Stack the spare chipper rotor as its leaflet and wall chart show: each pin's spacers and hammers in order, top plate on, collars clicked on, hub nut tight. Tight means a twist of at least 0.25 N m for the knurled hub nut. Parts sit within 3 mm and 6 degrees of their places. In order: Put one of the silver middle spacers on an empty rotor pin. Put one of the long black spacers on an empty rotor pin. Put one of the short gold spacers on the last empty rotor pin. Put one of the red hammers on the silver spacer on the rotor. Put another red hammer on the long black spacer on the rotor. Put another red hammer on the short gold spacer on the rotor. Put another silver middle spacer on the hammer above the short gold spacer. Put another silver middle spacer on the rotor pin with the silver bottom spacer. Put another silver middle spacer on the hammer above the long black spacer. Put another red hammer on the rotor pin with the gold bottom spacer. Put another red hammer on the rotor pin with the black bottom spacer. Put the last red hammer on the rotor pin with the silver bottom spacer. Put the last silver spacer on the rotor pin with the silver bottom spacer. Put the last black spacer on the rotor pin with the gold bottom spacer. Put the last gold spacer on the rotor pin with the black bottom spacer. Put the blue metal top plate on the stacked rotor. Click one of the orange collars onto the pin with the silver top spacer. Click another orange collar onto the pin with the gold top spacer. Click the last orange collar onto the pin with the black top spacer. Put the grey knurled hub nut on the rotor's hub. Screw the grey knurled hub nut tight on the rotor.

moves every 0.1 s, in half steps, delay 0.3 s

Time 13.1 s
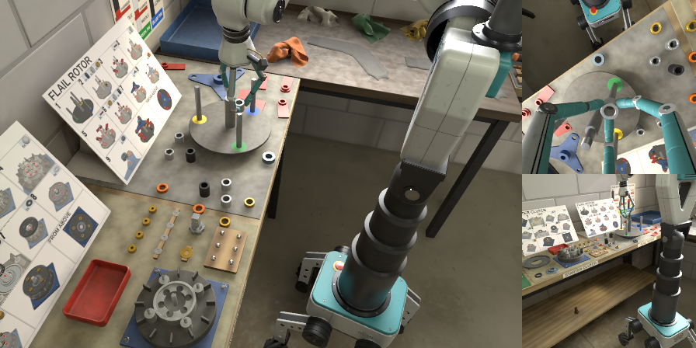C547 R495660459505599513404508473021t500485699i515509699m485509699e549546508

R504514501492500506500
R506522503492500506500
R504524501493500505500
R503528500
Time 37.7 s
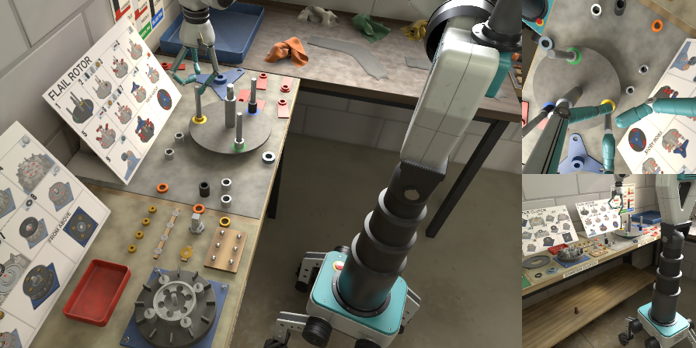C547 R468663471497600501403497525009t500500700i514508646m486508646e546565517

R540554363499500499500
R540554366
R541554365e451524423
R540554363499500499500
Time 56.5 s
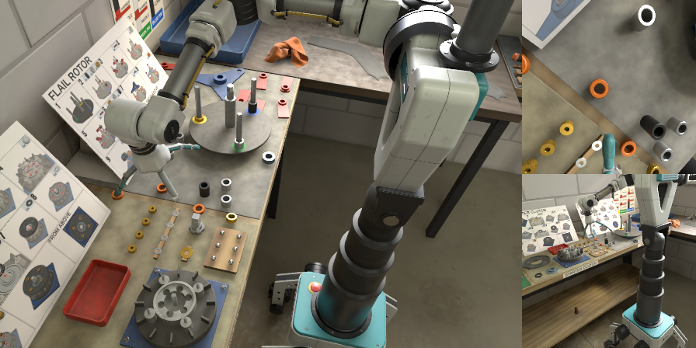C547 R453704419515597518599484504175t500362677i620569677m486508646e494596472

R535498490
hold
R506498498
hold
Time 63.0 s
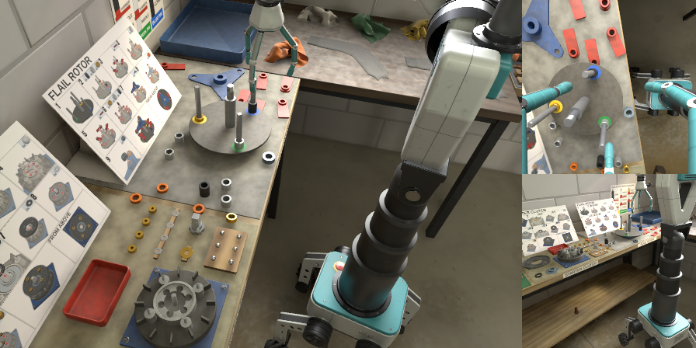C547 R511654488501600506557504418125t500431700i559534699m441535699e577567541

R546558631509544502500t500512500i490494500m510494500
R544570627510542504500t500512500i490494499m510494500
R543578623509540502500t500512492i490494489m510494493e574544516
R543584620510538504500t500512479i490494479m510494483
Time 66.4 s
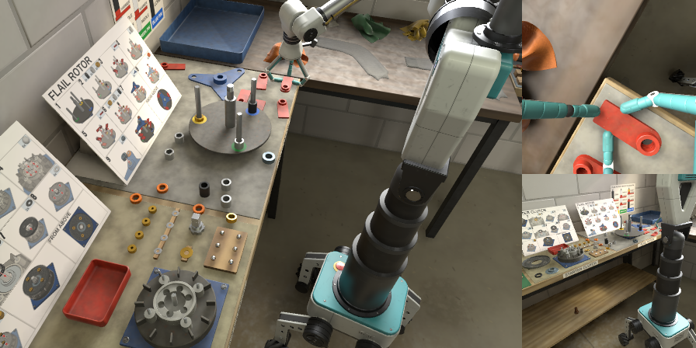C547 R536712561503598519479519404034t500479667i522511668m478511668e614597552

Rt500503498
R500494497t500499502i476495487
R500488497t500498502
R501478496
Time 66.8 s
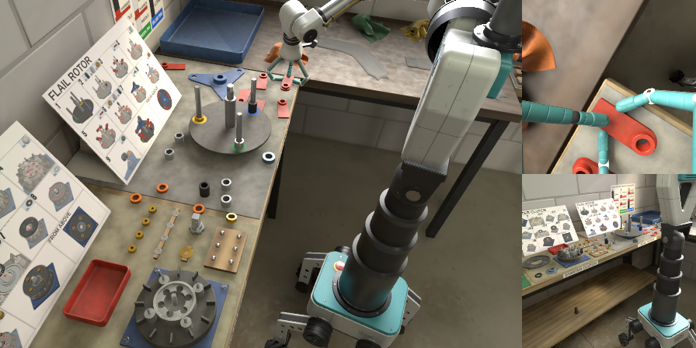C547 R536713562503598519479519404021t500495656i522503665m478503665e614597552

R500458492
R496436480500502500500t500501499m524496487
R487412455499512501500
R478398426496522504500
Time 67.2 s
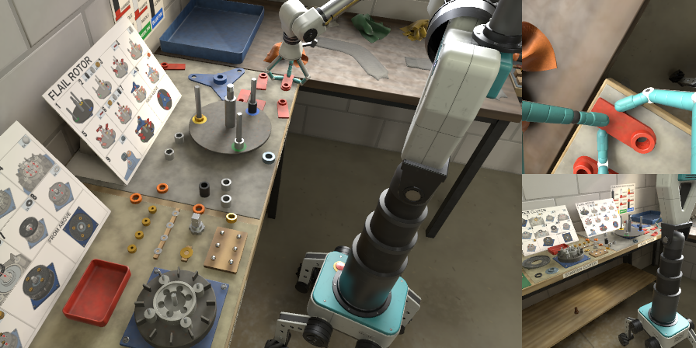C547 R536712562504598519479519404022t500493657i522502665m478503665e614597552

R468396398495530506500t500499501i476497488
R465400381493534507500
R461408373492534506500e460470499
R460412369492536506500e449468497
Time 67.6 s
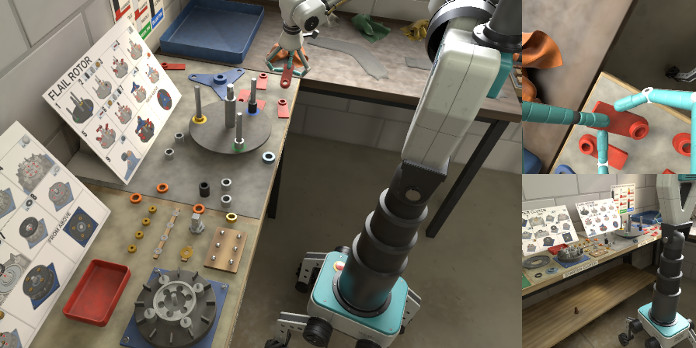C547 R534700556503598518474518405021t500494656i522502665m478503665e616594552

R461414367493536505500e439464496
R461418365493538505500e434464492
R459430360490538505500e421468485
R458446356490540505500e416474483
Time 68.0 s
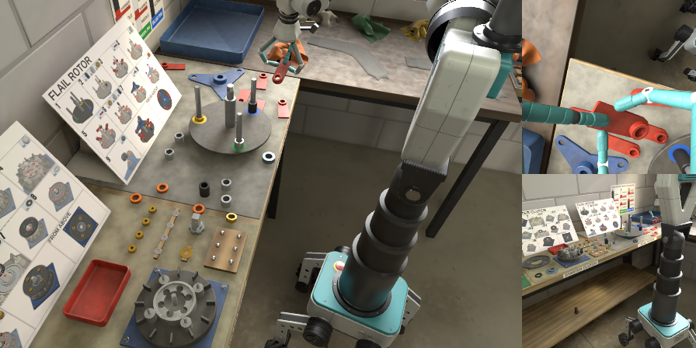C547 R527684535502599513454513412021t500494657i522502665m478503665e610589552

R455464354490542505500e405478476
R455480351490542505500e398486470
R456490349490544505500e398488464
R456496352490544505500e400492461
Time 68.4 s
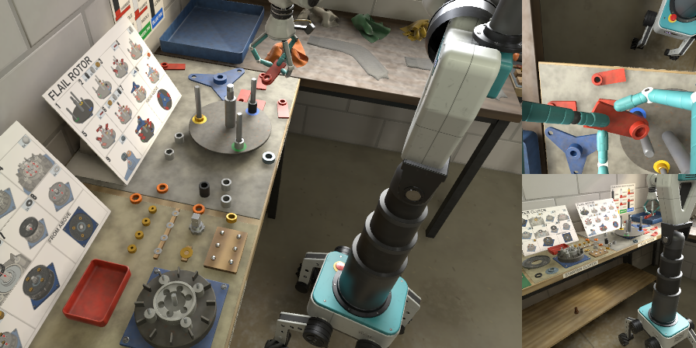C547 R520672511501600509435508424021t500494657i522501665m478503665e597584550

R464498373492538503500
R471498401492528503500
R484500437
hold
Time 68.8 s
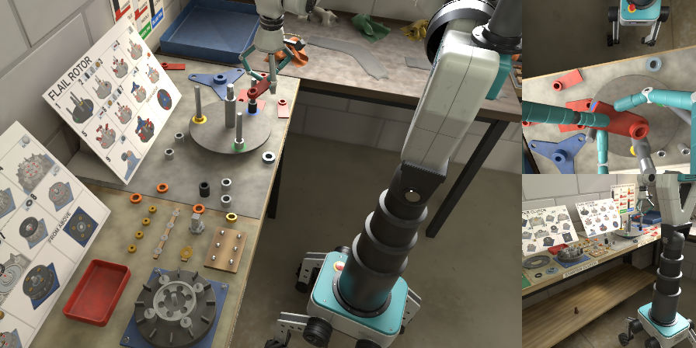C547 R512670486500600504418503443021t500494657i522501665m478503665e577581544

hold
hold
R501496499
hold
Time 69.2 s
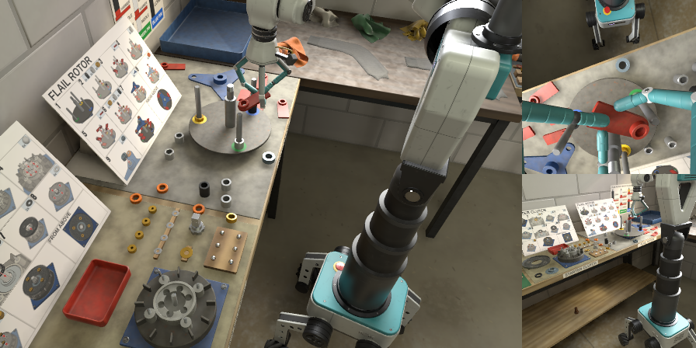C547 R508670472500600501412500453021t500494657i522501665m478503665e568581539

R500498494497500503500
R498500490495502509500
R496502480492502517500
R493504472487504526500
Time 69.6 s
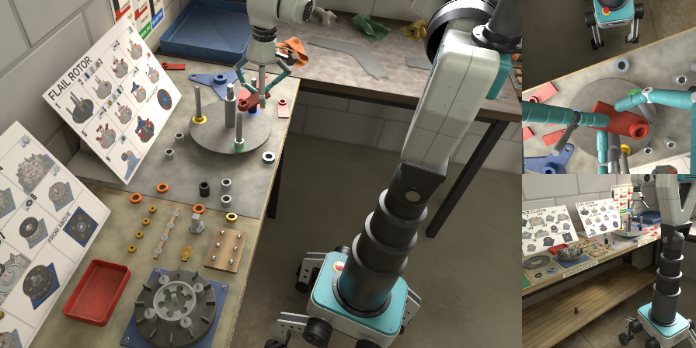C547 R508670472499600501412500453021t500494657i522501665m478503665e568581539

R493506466485504532500
R494506468483504531500
R496508475486504525500
R498514482
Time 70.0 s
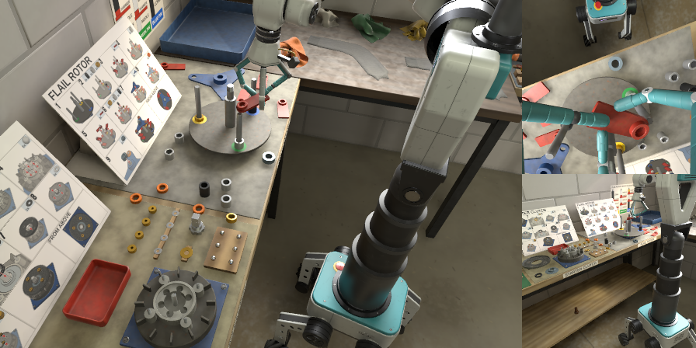C547 R506671470491600496411491455021t500494657i522501665m478503665e571583541

R498520490
R501524493
R500520494
R501512496
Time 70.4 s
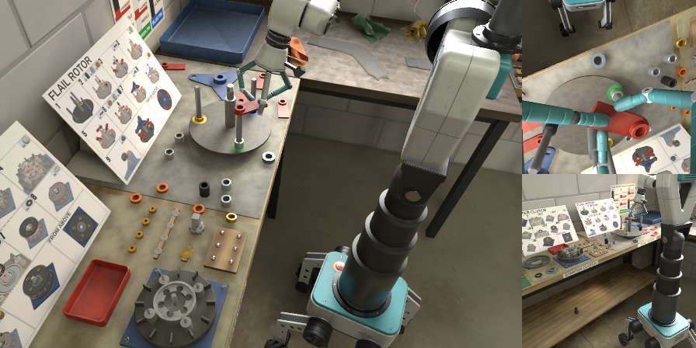C547 R504673465476597489413474458021t500494657i522501665m478503665e577589544

hold
hold
hold
R501516499e504506501
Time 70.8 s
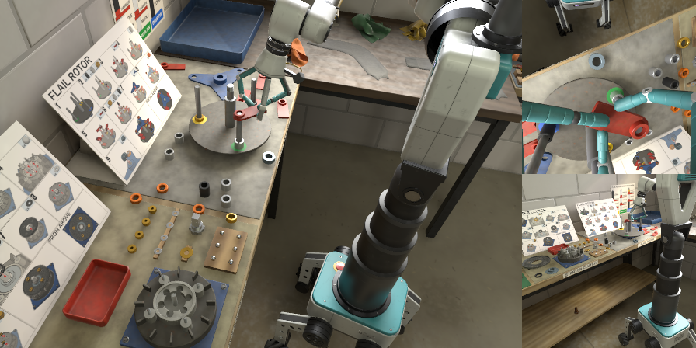C547 R504677465476596488413473459021t500494657i522501665m478503665e577592544

R501538499e503520500
R501560499e500530500
R501570496
R501572496
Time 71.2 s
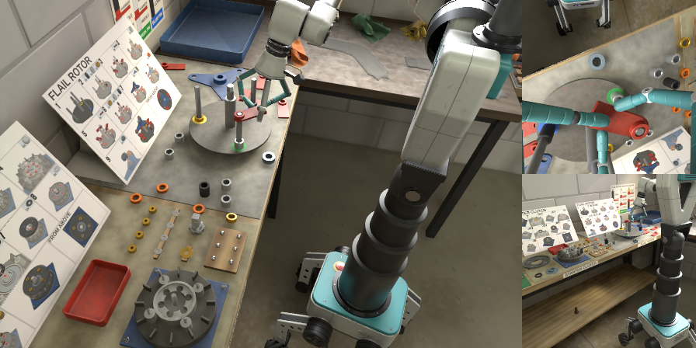C547 R504678465476596488413473459021t500494657i522501665m478503665e577592544

R501568496
R501556499
R501540499
hold
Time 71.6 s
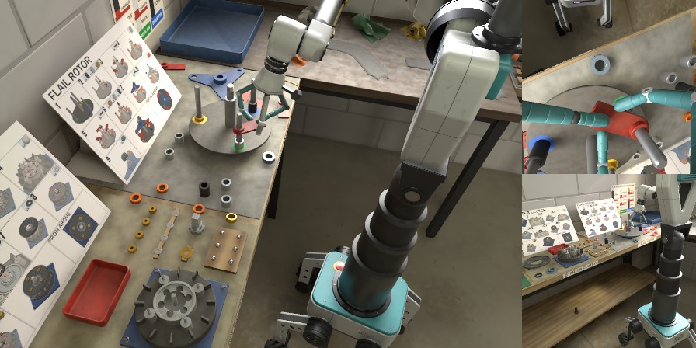C547 R504690465476596488413473459021t500494657i522501665m478503665e575598544

R503508497
hold
R500498497
hold
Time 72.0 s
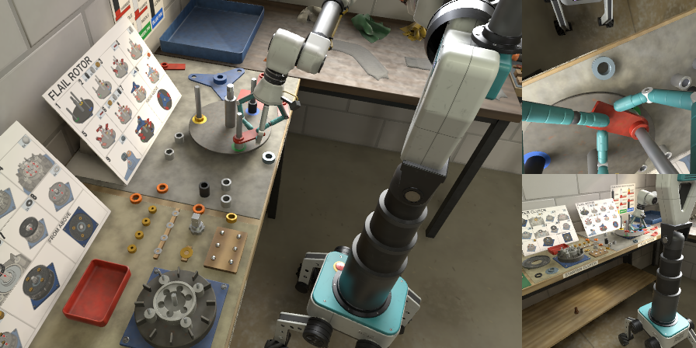C547 R504697465476596488413473459021t500494657i522501665m478503665e575604543

hold
hold
Ri477495488m523495487
Rt500494503i483499492m518498491
Rt500484508i495506499m506505498
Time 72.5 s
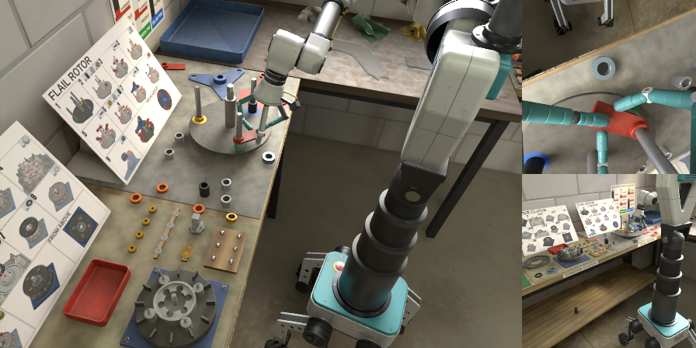C547 R504698465476596488413473459021t500494657i522501665m478503665e575604543

R503496497t500478510i504512502m496511502
Rt500479509i506512502m495512502
R503498497t500482508i505511502m495509502
R503484500t500484507i502505501m498503501
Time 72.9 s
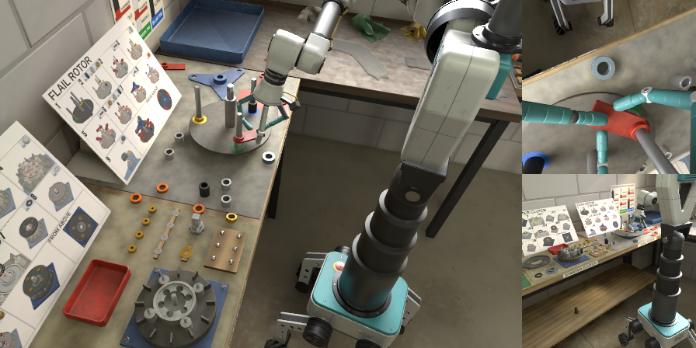C547 R504698465476596488413473459025t500488659i522502665m478503665e575604543

R504460501500500500500t500485507i499501500
R506422503t500488506i499499500e517450510
R506388505500504500500t500499499
R514382518494522495500t500503497
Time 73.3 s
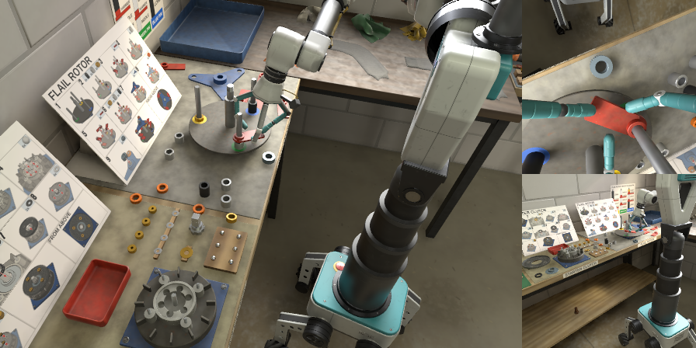C547 R504695464476596488413473458048t500472666i527516667m473516668e575603543

R521400533487546488500t500504497
R531430552482570481500
R537456563479584476500e575478525
R540474569478590474500e579486523
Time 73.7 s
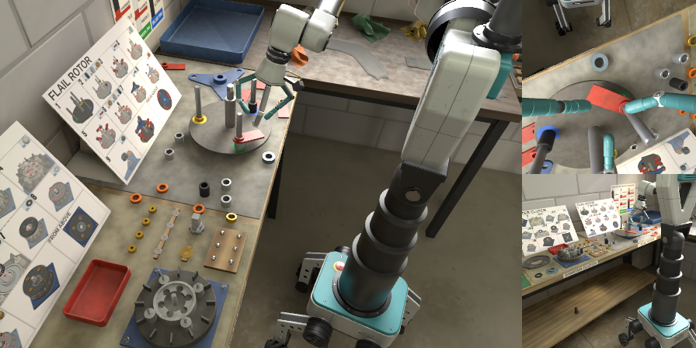C547 R505680466476596488412473462050t500468669i526515667m473516668e578593545

R540482572480594474500e575490519
R542488570482594473500e572494516
R540488569485594472500
R539494568486594471500
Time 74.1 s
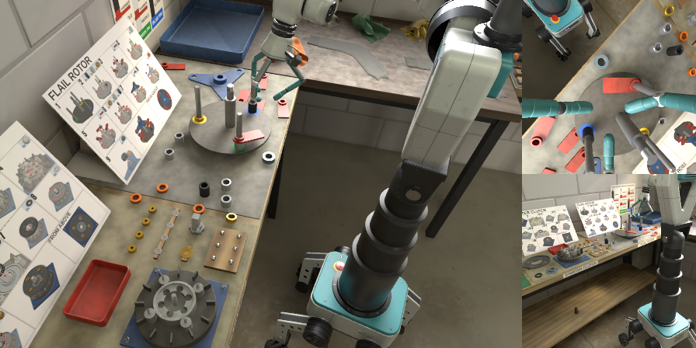C547 R511671476482597486402483508049t500469668i526515667m473516668e590588549

R537504566487594472500
R537524566490592472500
R537548566492588474500
R536582562494582473500e537524504
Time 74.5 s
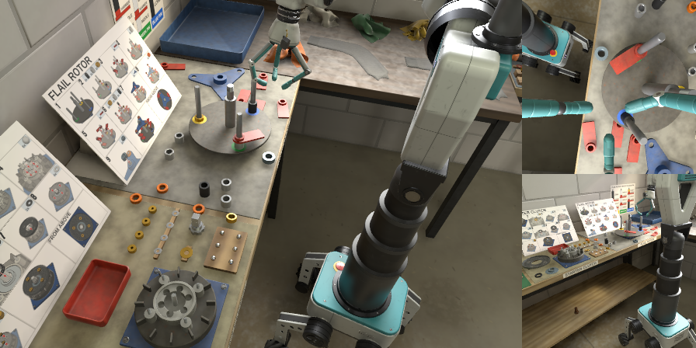C547 R518669489489598484420501560049t500469668i526515667m473516668e601588551

R532610556495572476500e526532502
R528628544496560480500e513534501
R523630534498548485500
R515610522501530490500
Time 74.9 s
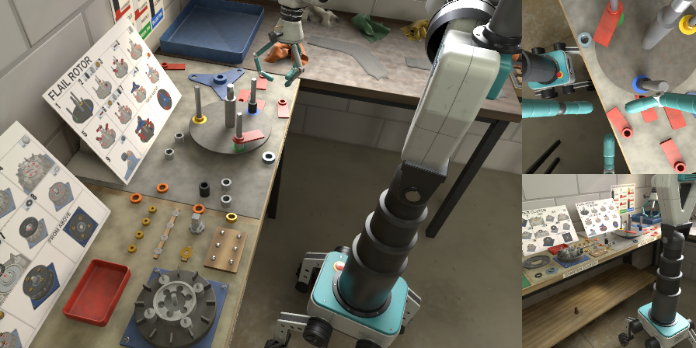C547 R525676500496598482463515592049t500469668i526515667m473516668e609591552

R509584511
R504548504
R503522500501502501500
hold
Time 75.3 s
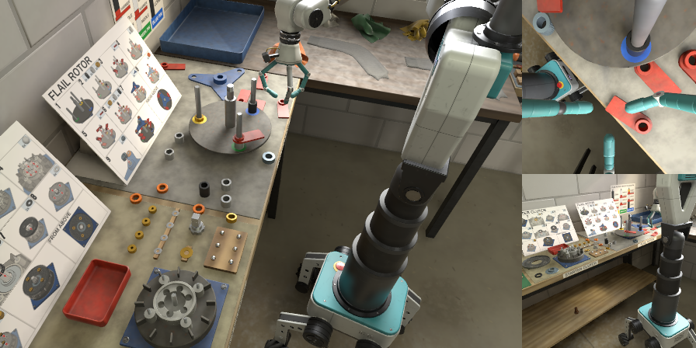C547 R529698507501598480495520598049t500469668i526515667m473516668e609597552

hold
R500496497
hold
hold
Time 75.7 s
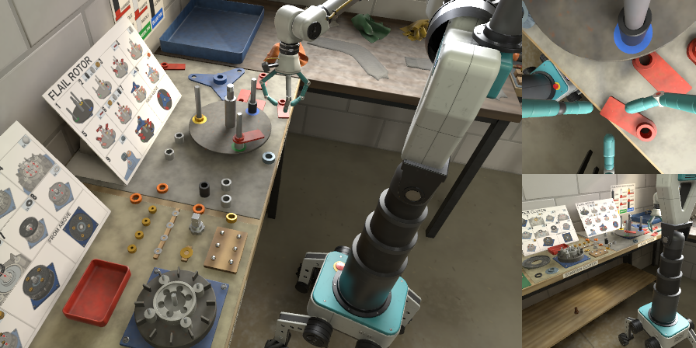C547 R530705508501598481497519598049t500469668i526515667m473516668e609600552

hold
R500496497
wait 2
R503512497
R504524496500498500500
R504532496
R503528497
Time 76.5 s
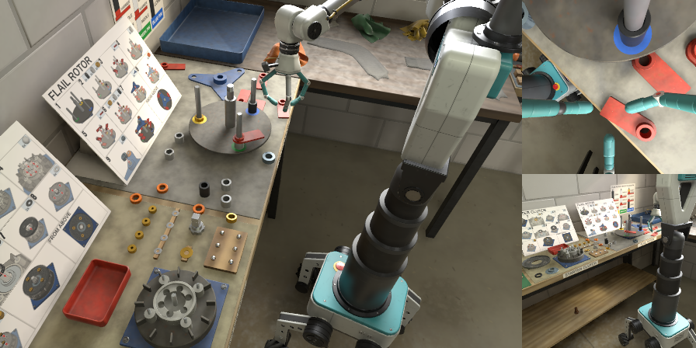C547 R529704508501598481497519598049t500469668i526515667m473516668e609599552

R503522497
R501518499
R501512499
hold
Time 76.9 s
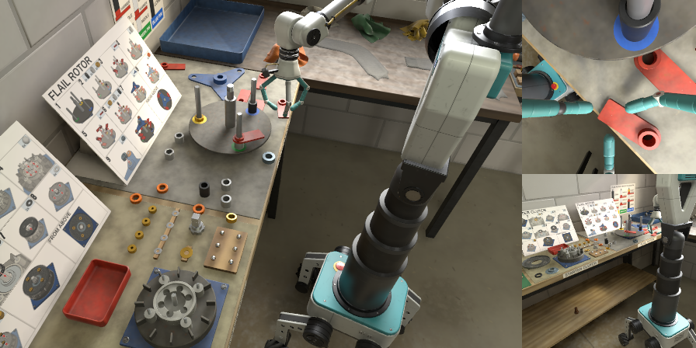C547 R530710508501598481497519598049t500469668i526515667m473516668e608601552

R501500496
R501498496
hold
hold
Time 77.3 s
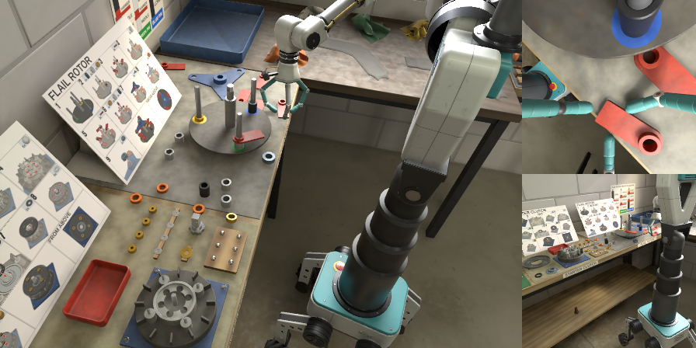C547 R530712508501598481497519598049t500469668i526515667m473516668e607602552

R501500499t500506500i495497500m505497500
R501502499t500511500i490494500m510494500
Rt500512500i490494500m510494500
R500502497t500500498i498499498m502499498
R501504496t500503495i490496494m510496493
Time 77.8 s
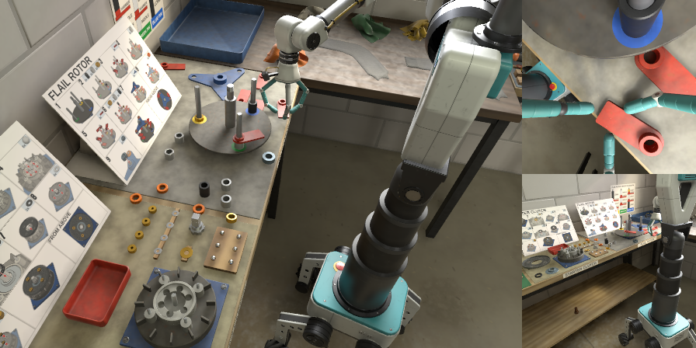C547 R530712508501598481497519598041t500474668i523514667m476514668e607603552

Rt500510491i482491488m519491488
Rt500516489i476488485m525488485
Rt500510494
Rt500503499i476494487m524494487
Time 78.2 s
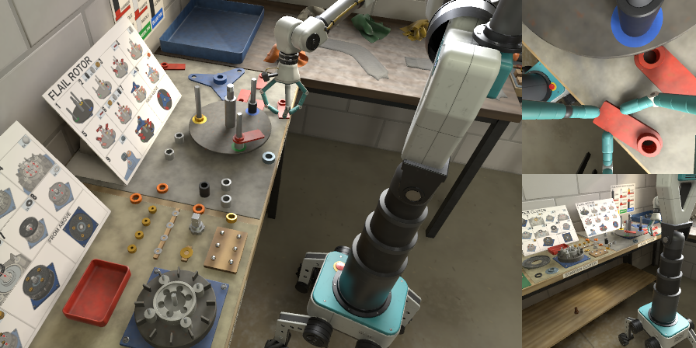C547 R530713508501598481497519598032t500482664i522510666m477510667e607603552

R500494497t500499502
R500488497
R500478497
R500460497
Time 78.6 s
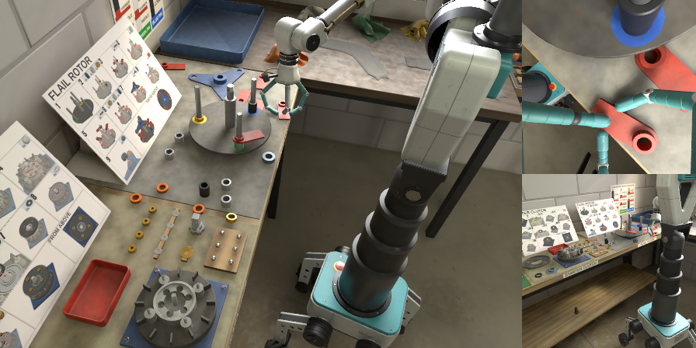C547 R530713508501598481497519598021t500494656i522503665m478503665e607603552

R497438494
R487408491503500500500e506466503
R476384481506500500500e497456503
R461368475507502501500e474452498
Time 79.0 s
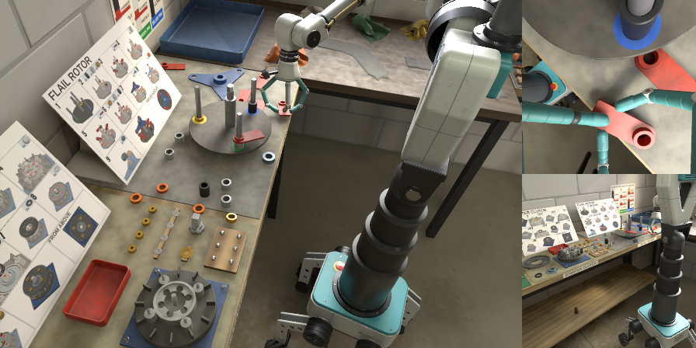C547 R530709508501598481497519598022t500493657i522502665m478503665e608602552

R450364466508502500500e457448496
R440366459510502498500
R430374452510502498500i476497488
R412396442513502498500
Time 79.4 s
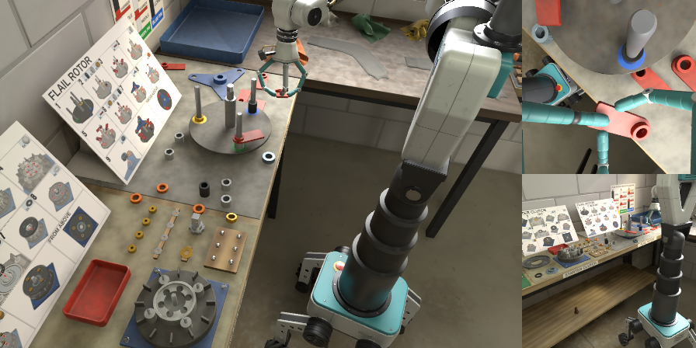C547 R525690505500599483497517599022t500494657i522502665m478503665e607596552

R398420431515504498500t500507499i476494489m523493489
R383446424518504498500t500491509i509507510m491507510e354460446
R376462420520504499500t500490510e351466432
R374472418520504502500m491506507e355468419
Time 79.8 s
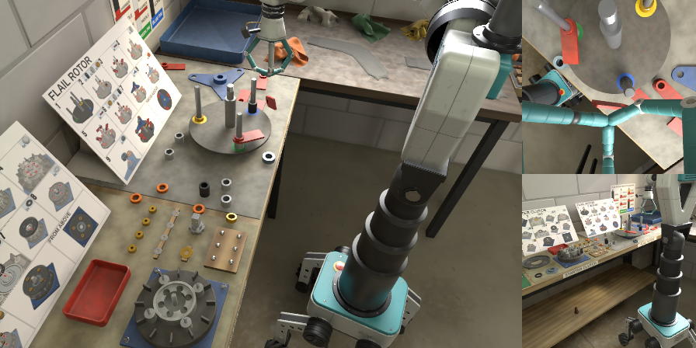C547 R512670498500599490498510599000t500493657i505501657m495501657e594587550

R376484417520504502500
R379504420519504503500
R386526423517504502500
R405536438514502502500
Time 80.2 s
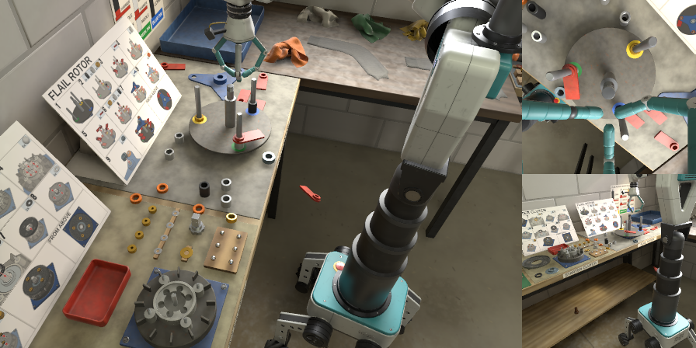C547 R491664485502600501501499600019t500484667i514508667m486508667e567580538

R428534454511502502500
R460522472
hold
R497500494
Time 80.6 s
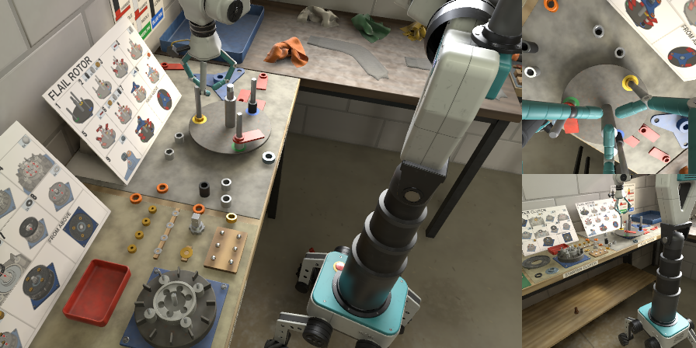C547 R472668474502599511503489599020t500484667i514508667m486508668e546581521

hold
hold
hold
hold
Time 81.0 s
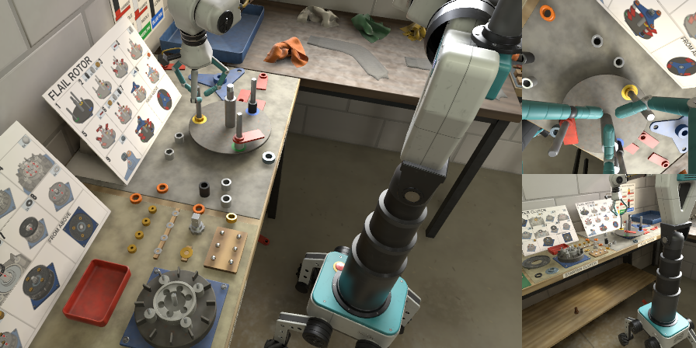C547 R468670472501599513504487599020t500484667i514508667m486508668e541582516

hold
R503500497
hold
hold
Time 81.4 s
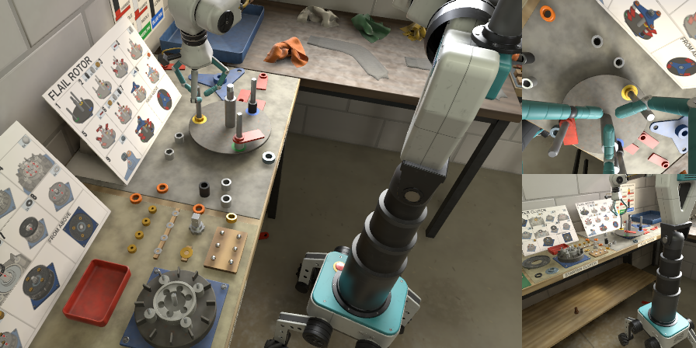C547 R468670472501599513503487599020t500484667i514508667m486508668e541582516

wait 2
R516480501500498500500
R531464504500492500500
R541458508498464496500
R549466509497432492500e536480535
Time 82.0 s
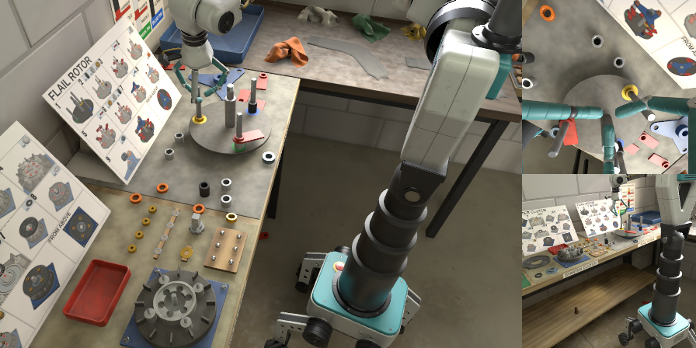C547 R468670472501599512504487599020t500484667i514508667m486508668e541583516

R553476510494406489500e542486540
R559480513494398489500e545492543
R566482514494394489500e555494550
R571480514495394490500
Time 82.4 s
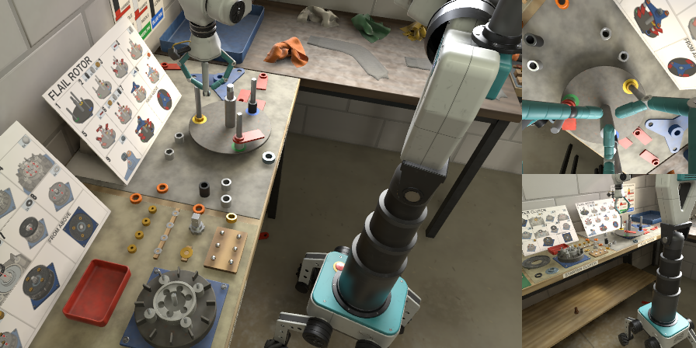C547 R474665473500599512486488598020t500484667i514508667m486508668e545580521

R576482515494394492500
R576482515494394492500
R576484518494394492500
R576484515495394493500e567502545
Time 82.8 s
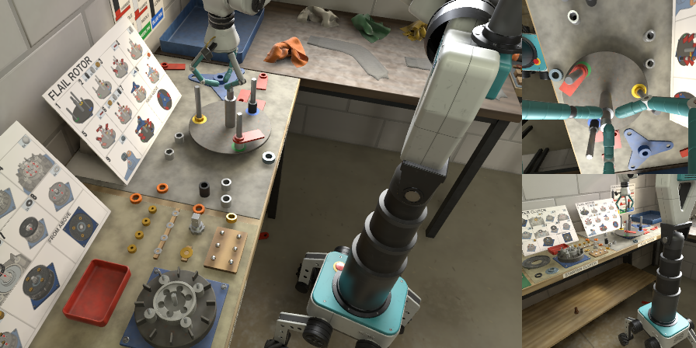C547 R485662475500600508431494572020t500484667i514508667m486508668e554578529

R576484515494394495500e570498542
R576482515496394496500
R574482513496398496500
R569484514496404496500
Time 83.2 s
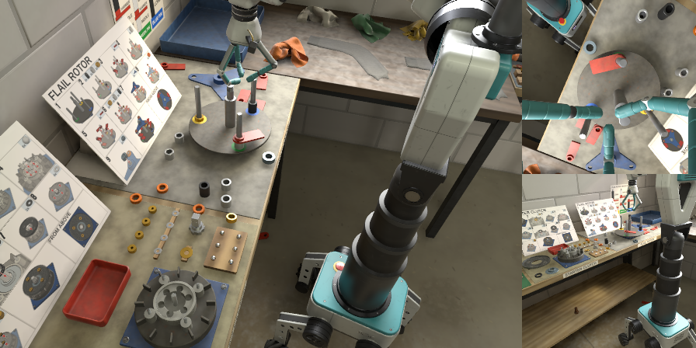C547 R498660478500600505401499517020t500484667i514508667m486508668e565579537

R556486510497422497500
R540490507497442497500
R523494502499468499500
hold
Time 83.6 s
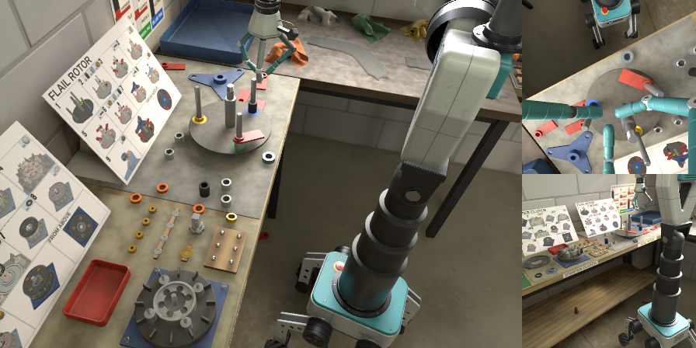C547 R510657481499600501409500458020t500484667i514508667m486508668e577579543

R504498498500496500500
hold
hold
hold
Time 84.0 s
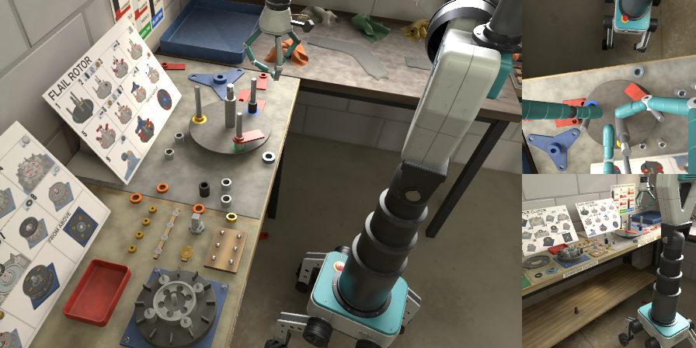C547 R515656482500600500423500436020t500484667i514508667m486508668e582580545

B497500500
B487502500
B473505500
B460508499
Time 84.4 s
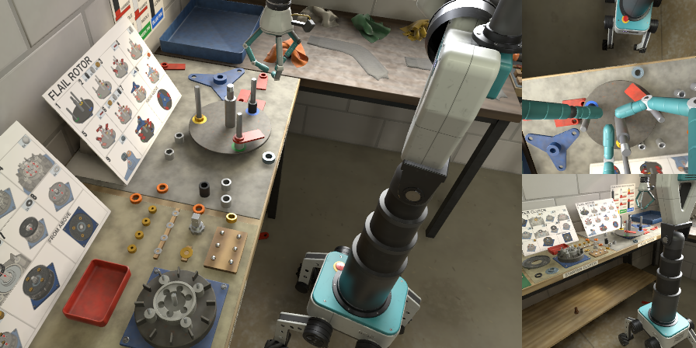C547 R516656482500600500424499435020t500484667i514508667m486508668e582580545

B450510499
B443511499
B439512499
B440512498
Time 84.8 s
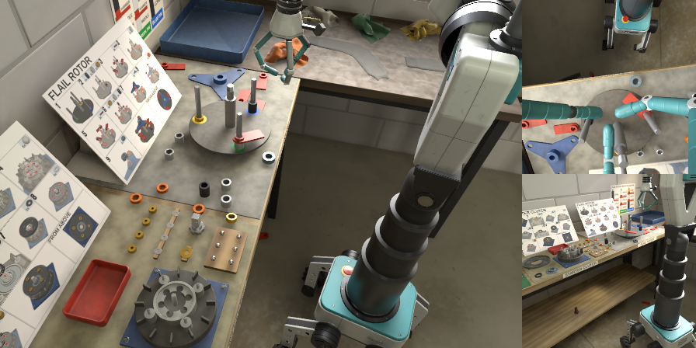C547 R524656477500600499423499436020t500484667i514508667m486508668e590580540

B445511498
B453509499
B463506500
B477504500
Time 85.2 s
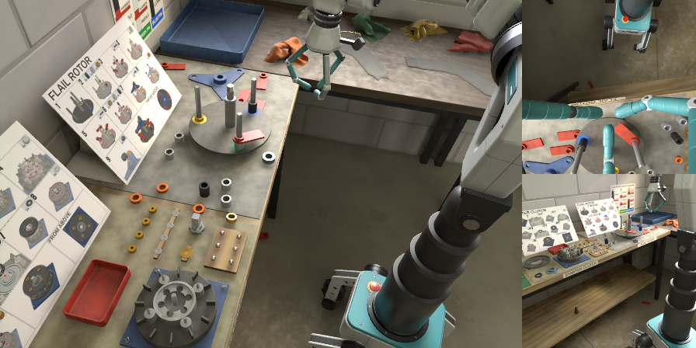C547 R545656462500600500423500436020t500484667i514508667m486508668e611580525

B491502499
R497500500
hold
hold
